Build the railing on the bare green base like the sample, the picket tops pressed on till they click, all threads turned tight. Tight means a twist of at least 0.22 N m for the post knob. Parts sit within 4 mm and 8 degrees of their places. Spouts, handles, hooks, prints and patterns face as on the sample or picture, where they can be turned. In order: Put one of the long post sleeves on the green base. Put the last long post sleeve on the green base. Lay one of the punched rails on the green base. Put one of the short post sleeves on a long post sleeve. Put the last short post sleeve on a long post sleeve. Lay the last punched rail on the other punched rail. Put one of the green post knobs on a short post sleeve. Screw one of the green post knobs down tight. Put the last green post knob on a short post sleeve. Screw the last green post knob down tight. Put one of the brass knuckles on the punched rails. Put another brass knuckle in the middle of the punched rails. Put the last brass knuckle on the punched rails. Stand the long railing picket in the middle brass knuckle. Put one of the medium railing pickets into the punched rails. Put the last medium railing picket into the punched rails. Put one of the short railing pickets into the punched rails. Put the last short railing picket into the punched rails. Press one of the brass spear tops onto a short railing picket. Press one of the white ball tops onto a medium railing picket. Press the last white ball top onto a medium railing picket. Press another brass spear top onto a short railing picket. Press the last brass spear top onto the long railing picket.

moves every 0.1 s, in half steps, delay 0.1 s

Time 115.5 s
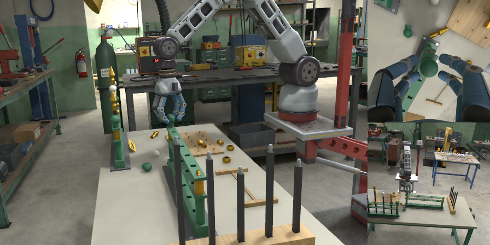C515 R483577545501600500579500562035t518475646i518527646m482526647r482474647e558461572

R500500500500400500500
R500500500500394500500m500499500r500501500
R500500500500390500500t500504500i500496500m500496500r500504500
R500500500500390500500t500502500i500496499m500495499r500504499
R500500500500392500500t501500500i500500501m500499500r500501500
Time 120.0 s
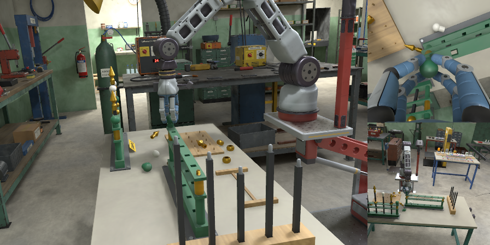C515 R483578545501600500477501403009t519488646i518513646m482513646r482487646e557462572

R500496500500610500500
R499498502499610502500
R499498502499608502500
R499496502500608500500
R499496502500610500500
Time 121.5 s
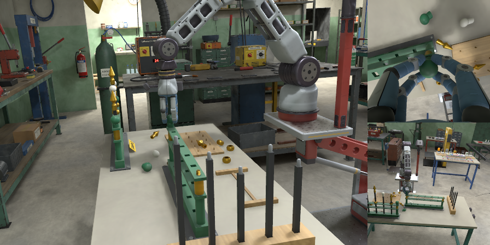C515 R483578545501600500515500599009t519487646i518512646m482513646r482487647e557462572

R500496500500608500500t500509496i500486494m500486494r500516493
R500496500500578500500t500504499i500494498m500494498r500507498
R500496500502536501500t500499500i500499500m500500501r500499500
Ri500501500m500501500
R500498500500502500500
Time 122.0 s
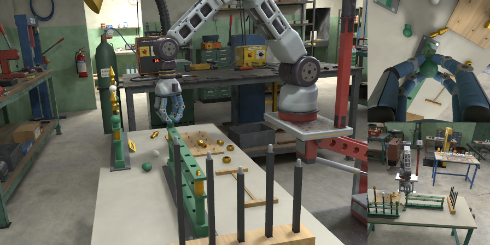C515 R483578545501600500579499561010t519487646i518513647m482514647r482486647e558461572

Rt500499499i500501499m500501499r500499499
Rt500498499i500501499m500501499r500498499
Rt500494500i500506500m500505500r500493500
R500498500500498500500t499489501i500511500m500510500r500489500
Ri500512500m500512500r500489500
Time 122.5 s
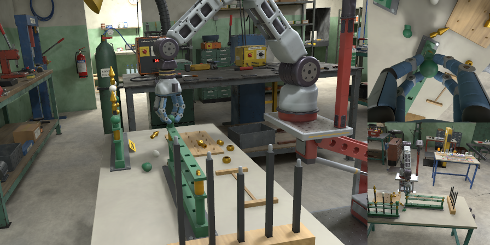C515 R483578545501600500580499561017t519483646i518516646m482517646r482483647e558461572

R500500500500498500500t500495501i500507500m500507500r500494500
R500500500500496500500t500499500i500502500m500502500r500499500
R500500500500472500500i500499500m500499500
R500500500500432500500
R500500500500402500500m500499500
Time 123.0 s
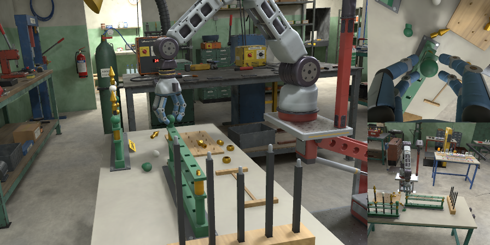C515 R483578545501600500573500568035t518475647i518526646m482526647r482474647e558461572

R500500500500392500500
R500500500500392500500t500504500i500497500m500497500r500504500
R500500500500392500500t500503499i500497499m500497499r500504499
R500500500500392500500t500506498i500491498m500491498r500510497
R500500500500390500500t500501500i500498500m500498500r500501500
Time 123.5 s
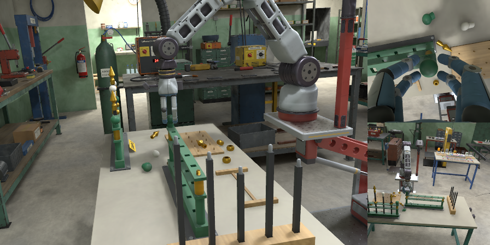C515 R483578545501600500486500599030t518478646i518523646m482524646r482477647e558461572

R500500500500390500500t500502500i500497500m500497500r500503500
R500500500500392500500t500506499i500493498m500493498r500508498
R500500500500392500500t500499501i500502501m500501501r500498501
R500500500500392500500i500503501m500503501
R500500500500390500500i500505502r500494502
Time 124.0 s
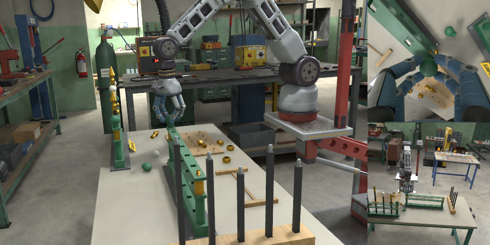C515 R483578545501600500409501540018t518483645i518517645m482517645r482483645e557462572

R500500500500390500500
R500500500500392500500r500499500
R500500500500392500500
R500500500500392500500
R500500500500390500500
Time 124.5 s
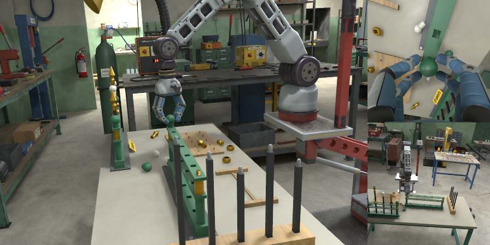C515 R483578545501600500417501444027t518479647i518521647m482521646r482478647e558461572

R500500500500390500500
R500500500500392500500
R500500500500392500500
R500500500500392500500
R500500500500392500500
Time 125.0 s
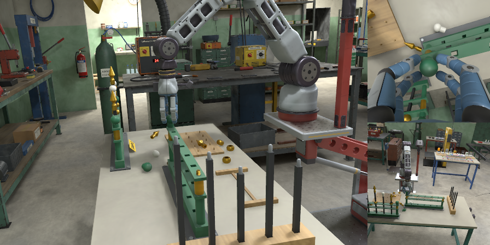C515 R483578545501600500504500400027t518479647i518521647m482521646r482478647e558461572

R500500500500390500500
R500500500500390500500
R500500500500392500500
R500500500500392500500
R500500500500390500500
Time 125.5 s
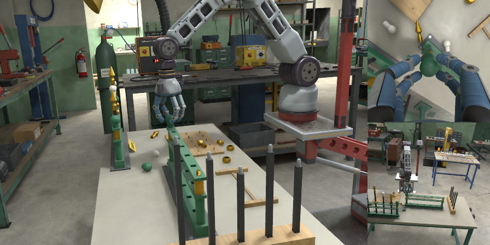C515 R483578545501600500587499451027t518479647i518521647m482521646r482478647e558461572

R500500500500414500500t500504500i500496500m500497500r500504500
R500502500500456500500t500506500i500495500m500495500r500505500
Ri500495500r500505500
Rt500506500i500494500m500495500r500505500
Rt500506500i500494500m500495500r500505500
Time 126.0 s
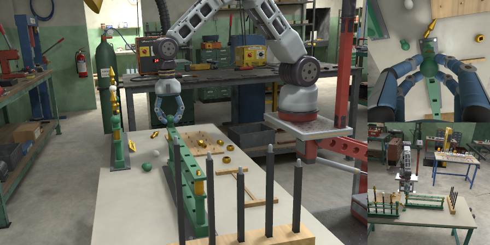C515 R483578545501600500600499509018t518484647i518517647m482518646r482482647e557462572

Rt500501500i500497500m500498500r500505500
Rt500503499i500497499m500498499r500502499
R500502500500524500500t500507497i500491496m500492497r500508497
R500502500500566500500t500511495i500485493m500486494r500514494
R500500500500598500500t500509496i500487495m500488495r500511495
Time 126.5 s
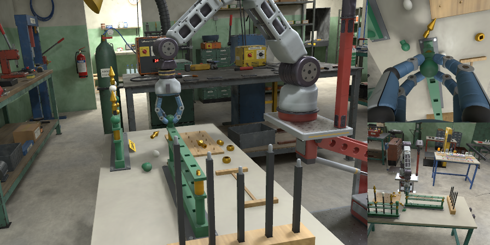C515 R483578545501600500600499502012t518486647i518515647m482516647r482486647e557462572

R500498500500608500500m500489496
R500498500500610500500t500508497m500489496r500511496
R500498500500610500500t500509496i500486494m500487495r500512495
R500498500500610500500t499508497i500488495m500489496r500511496
R500498500500610500500t499509496i500486494m500487495r500513495
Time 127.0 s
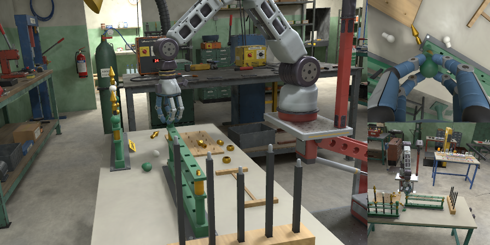C515 R483578545501600500558499419009t519488646i518513646m482514646r482487646e557462572

R498498499500610500500t499510496i500485494m500486494r500514494
R498498499500610500500t500511495i500484493m500485493r500515493
R498498499500610500500m500485494
R498498499500610500500
R498496499500608500500r500515494
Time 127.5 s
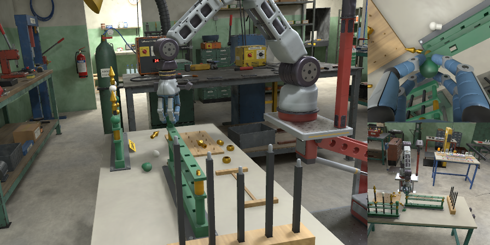C515 R483578545501600500461501408009t519488646i518513646m482513645r482487646e557462572

R499496502500608500500
R499498502500610500500
R499496502500610500500
R500496500500610500500
R500496500500610500500
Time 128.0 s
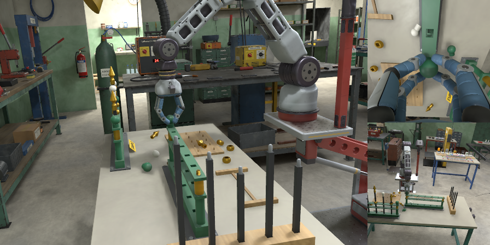C515 R483578545501600500401501484008t519488646i518513646m482513646r482487646e557462572

R499496502500610500500
R499496502500610500500t499509497i501487495m501488496r501513495
R499496502499610502500t499508497i501489496m501490497r501511496
R500496500499610502500t499509496i501487494m501488495r501513494
R500498500500610500500t499511495i501486494m501487494r501515493
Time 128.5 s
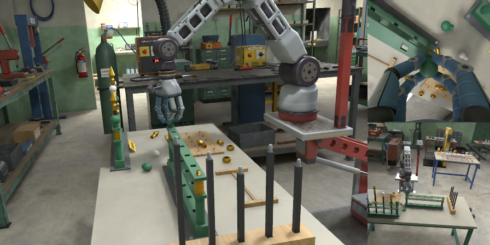C515 R483578545501600500435501576009t519488647i518513646m482513646r482487646e557462572

R500498500500610500500t499510496i501487495m501488495r501514494
R499496502500610500500t499508497i501489496m501490496r501512496
R499496502500610500500t499509496i501487495m501488495r501513495
R500496500500610500500t499508496i501489495m501490496r501512495
R500496500500608500500t499510496i501488495m501488495r501514494
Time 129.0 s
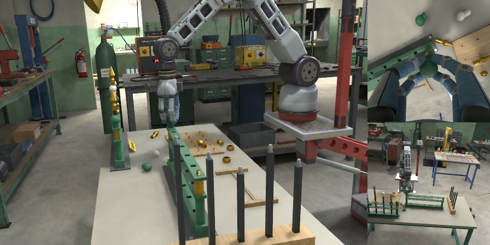C515 R483578545501600500531500595009t519487647i518513646m482513646r482486646e557462572

R500496500500586500500t500505498i500494497m500494497r500507497
R500496500500544500500t500500501i500499500m500499500r500500501
R500496500500514500500t500499500i500501500m500501500r500499500
Rr500499500
Rt500499499i500501499m500500499r500499499
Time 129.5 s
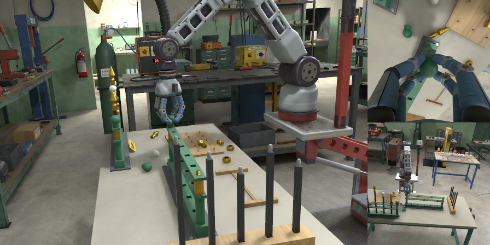C515 R483578545501600500580499560012t519486647i518514647m482515647r482485647e557462572

Rm500501500r500499500
Rt500495500i500505500m500504500r500495500
Rt499490500i500509500m500509500r500491500
R500500500500498500500t499489500i500512500m500513500r500488500
Rt500493500i500507500m500508500r500493500
R500502500500498500500t500498500i500503500m500502500r500498500
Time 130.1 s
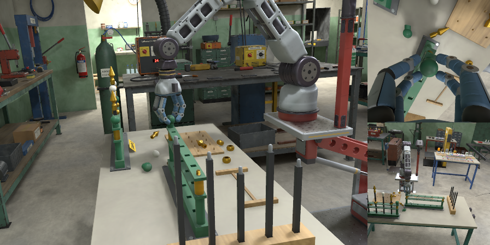C515 R483578545501600500579500561030t518477647i518523647m482523646r482477647e558461572

R500500500500484500500
R500500500500444500500i500499500
R500500500500410500500
R500500500500396500500
R500500500500394500500t500503500i500498500m500498500r500503500
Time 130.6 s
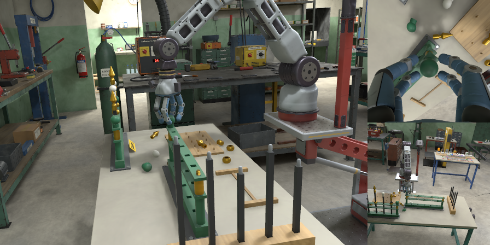C515 R483578545501600500551500586035t518475647i518525647m482526646r482475647e557462572

R500500500500392500500t500502499r500503499
R500500500500392500500t500508498i500488497m500488497r500512497
R500500500500394500500t500502500i500498500m500499500r500502500
R500500500500394500500t500503500i500495499m500495499r500505499
R500500500500392500500t500498501i500503501m500503501r500496501
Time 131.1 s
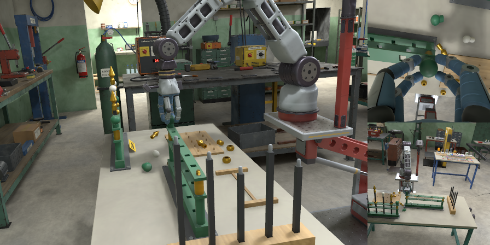C515 R483578545501600500456500590022t518480646i518518645m482519645r482482645e557462572

R500500500500392500500r500497501
R500500500500392500500m500502501
R500500500500394500500
R500500500500394500500
R500500500500392500500
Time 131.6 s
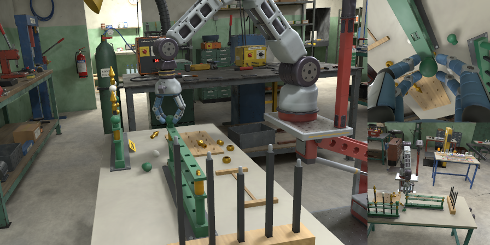C515 R483578545501600500401501512026t518479646i518521646m482521646r482479647e557462572

R500500500500392500500
R500500500500394500500
R500500500500394500500
R500500500500392500500
R500500500500392500500
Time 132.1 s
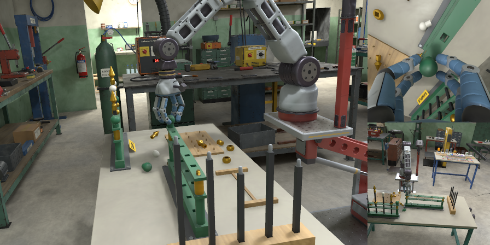C515 R483578545501600500436501423026t518479646i518521646m482522647r482479647e557462572

R500500500500394500500
R500500500500394500500
R500500500500392500500
R500500500500392500500
R500500500500394500500
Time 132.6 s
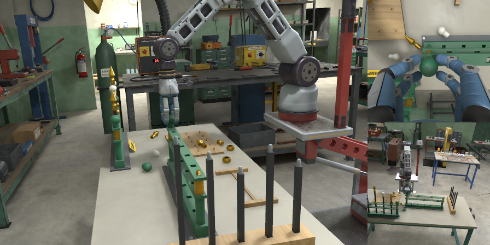C515 R483578545501600500531500405026t518479646i518521646m482522647r482479647e557462572

R500500500500394500500
R500500500500392500500
R499500502500392500500
R499500502500406500500t500502500i500499500m500498500r500503500
R500502500500444500500t500505500i500496500m500495500r500505500
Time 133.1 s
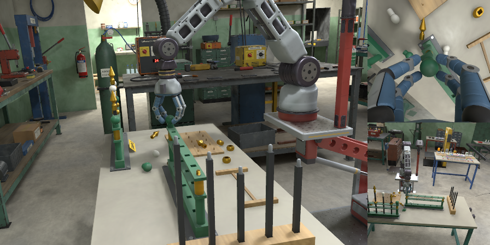C515 R483578545501600500597499474026t518479646i518521646m482522647r482479647e557462572

R501502498500480500500r500505500
Rt500505500i500496500m500495500r500505500
Rt500505500i500496500m500495500r500505500
Rt500505500i500496500m500495500r500505500
Rt500501500i500499500m500498500r500502500
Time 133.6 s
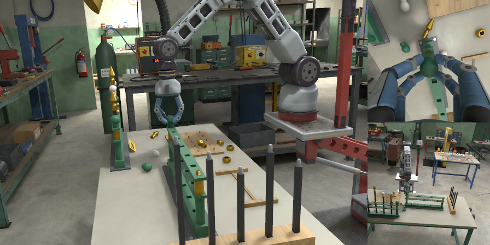C515 R483578545501600500600499499016t518485647i518517646m482516647r482484647e557462572

R500500500500512500500t500509496i500487495m500486494r500514494
R500500500500550500500t500517491i500475488m500475487r500525487
R500500500500586500500t500522488i500469483m500468482r500531482
R500498500500602500500i500471484m500470483
R499498502500604500500t499519490i500472485m500472484r500528484
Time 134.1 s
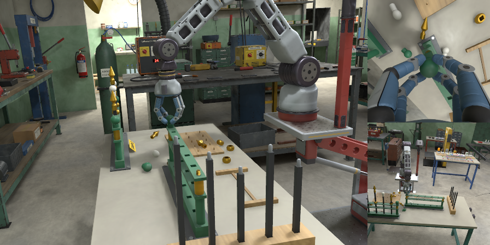C515 R483579545501600500594499466009t519488645i518513645m482513646r482489646e557462572

R499496502500604500500
R499496502500606500500t499517491
R500496500500606500500m500472484
R500496500500604500500t499518491i500472485m500471484r500529484
R500496500500604500500
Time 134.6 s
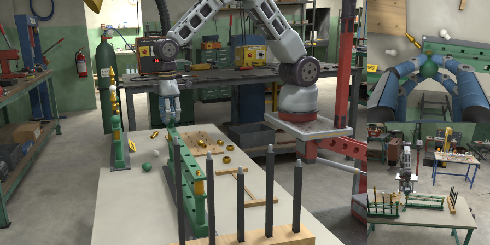C515 R483579545501600500524500403006t520490644i518513645m482512645r482489645e557462572

R500496500501604498500
R500496500501604498500
R500496500500604500500
R500496500500604500500
R500496500500604500500
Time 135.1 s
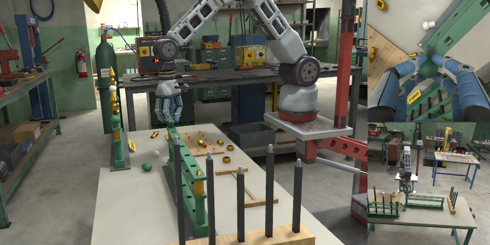C515 R483579545501600500434501425006t520490645i518512645m482512645r482489645e557462572

R500496500500604500500
R500496500500598500500
R500496500500578500500
R500496500500558500500
R500496500498548499500
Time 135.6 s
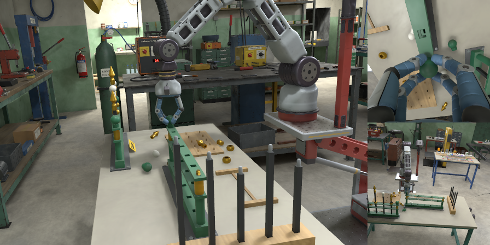C515 R483579545501600501400501504006t520490645i518512645m482511645r482489645e557462572

R500496500498548499500
R500496500500548500500t498514493i500478489m500477488r500524488
R500496500500548500500t498512494i500481491m500480490r500521490
R500496500500548500500
R500496500500548500500
